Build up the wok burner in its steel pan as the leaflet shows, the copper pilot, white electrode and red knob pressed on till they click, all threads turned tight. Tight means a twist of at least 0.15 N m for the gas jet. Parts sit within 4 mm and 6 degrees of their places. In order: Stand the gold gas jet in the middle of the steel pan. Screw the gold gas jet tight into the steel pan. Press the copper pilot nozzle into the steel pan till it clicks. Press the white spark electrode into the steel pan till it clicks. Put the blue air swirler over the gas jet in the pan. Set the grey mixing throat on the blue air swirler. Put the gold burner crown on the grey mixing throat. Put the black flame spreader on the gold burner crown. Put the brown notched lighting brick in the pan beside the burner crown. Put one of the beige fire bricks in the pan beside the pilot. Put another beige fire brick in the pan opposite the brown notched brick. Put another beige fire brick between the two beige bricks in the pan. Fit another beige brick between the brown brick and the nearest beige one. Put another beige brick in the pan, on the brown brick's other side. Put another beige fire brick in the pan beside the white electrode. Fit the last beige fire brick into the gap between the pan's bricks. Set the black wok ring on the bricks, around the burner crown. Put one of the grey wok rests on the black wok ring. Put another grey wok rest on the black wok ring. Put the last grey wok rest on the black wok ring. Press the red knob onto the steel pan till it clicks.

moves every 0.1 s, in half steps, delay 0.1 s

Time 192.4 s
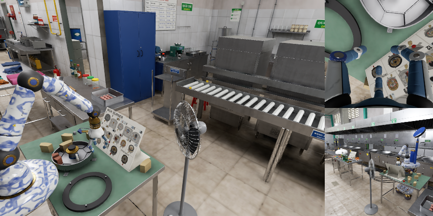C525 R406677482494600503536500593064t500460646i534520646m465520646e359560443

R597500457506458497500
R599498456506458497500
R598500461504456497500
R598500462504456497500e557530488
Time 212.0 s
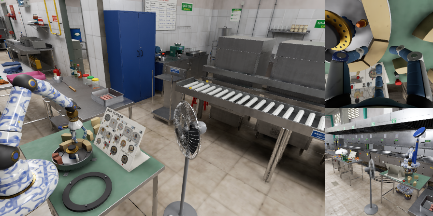C525 R355688520501600500496500600057t500463647i532518647m469518647e335570463

R510462573500488502500t500497500i503502500m496502500
R511484595500484502500
R512496605500482500500
R514502601500484500500
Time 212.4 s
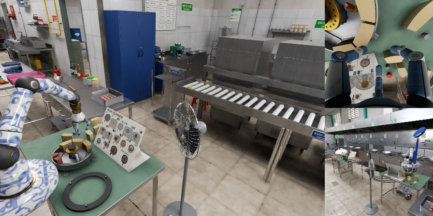C525 R356680534500600500487500599063t500461647i534519647m466520647e336575468

R511518581500486502500
R508532557502490502500
R504536530
R501532510
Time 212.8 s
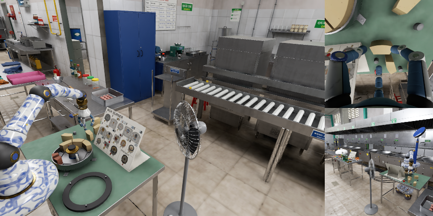C525 R359684551500600499477501597064t500460647i534520647m465520646e341591478

R500520502
hold
hold
hold
